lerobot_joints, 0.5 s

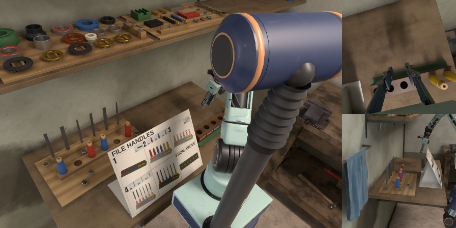R joints 41 38 -5 97 23 38 -69, 467 -362 140, 25 3 -97, 11 -99 0, 41. Torso joints 418. Base. Camera -199 480 942, 57 -50 -65, -60 -80 9
{"j1.pos": 41.4, "j2.pos": 38.4, "j3.pos": -5.1, "j4.pos": 96.6, "j5.pos": 23.5, "j6.pos": 38.4, "j7.pos": -69.0, "grip.pos": 30, "t1.pos": 418.0, "forward.pos": 0.0, "left.pos": 0.0, "turn_left.pos": 0.0}

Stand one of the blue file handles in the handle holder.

{"j1.pos": 28.5, "j2.pos": 28.8, "j3.pos": -5.5, "j4.pos": 110.5, "j5.pos": 21.4, "j6.pos": 32.5, "j7.pos": -57.0, "grip.pos": 30, "t1.pos": 418.0, "forward.pos": 0.0, "left.pos": -0.1, "turn_left.pos": 0.0}
